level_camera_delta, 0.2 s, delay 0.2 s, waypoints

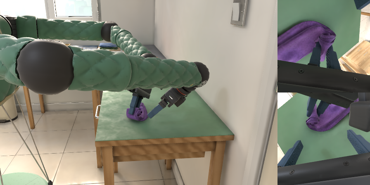R 70 385 847, -61 74 29, 43 0 90, 106. L -23 410 871, -30 85 -44, -47 -53 -70, 14. Base. Camera 1220, 0 35 94, 100 0 0

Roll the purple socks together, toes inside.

R499501499 L504503508459494526499 B500500500
